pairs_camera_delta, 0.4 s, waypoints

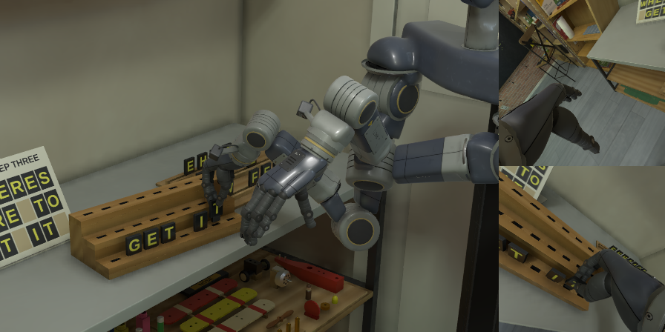R -76 76 1902, -7 91 41, -67 -35 65, 3, tips 15 36 124, 23 54 125, 6 54 125, -10 43 56, -22 42 51. L 49 101 1370, -2 93 36, 91 -13 39, 96, tips 15 12 123, 21 -106 124, 4 -106 125, -13 -107 122, -28 -104 102. Base. Camera 843, 2 -93 -36

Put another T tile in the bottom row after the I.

R: position x=-1 y=+8 z=+4 grip=-3 thumb thumb_x=+2 thumb_y=+15 thumb_z=-5 index index_x=-2 index_y=-7 index_z=-3 middle middle_x=-1 middle_y=-7 middle_z=-3 ring ring_x=+0 ring_y=+0 ring_z=+0 little little_x=+0 little_y=+0 little_z=+0 | L: position x=+1 y=-1 z=+0 | base forward=+0 left=+0 turn_left=+0.0
